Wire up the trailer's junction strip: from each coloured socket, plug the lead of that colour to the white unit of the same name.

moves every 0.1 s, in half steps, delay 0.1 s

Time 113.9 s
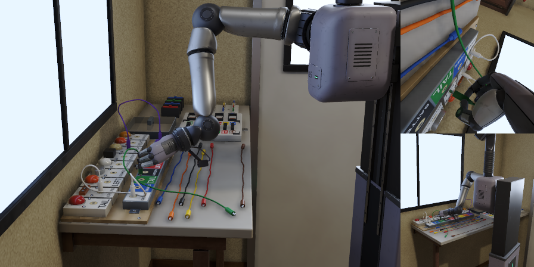C515 R462617590418548533461496408000t514531590i515549591m505538553r491536547e508529632

hold
R504502501
R506508502
R506512502
R504512501
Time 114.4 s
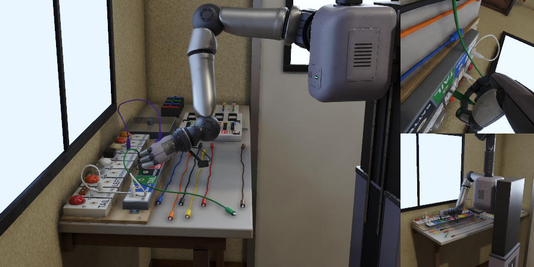C515 R462617590418548533461496408000t514531590i515549591m505538553r491536547e508529632

R503512499499500497500
R503510499496500492500
R501508498492500485500
R502506501489500477500
R502506501486498472500
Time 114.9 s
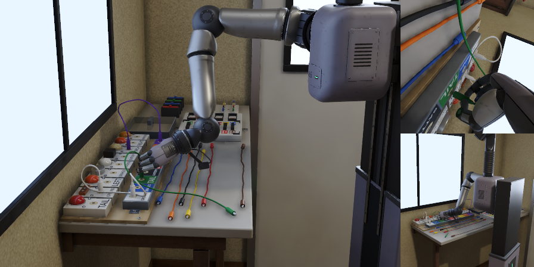C515 R462620590421552532461496408000t514531590i515549591m505538553r491536547e508530632

R502504501484498471500
R502504501489498477500
hold
hold
hold
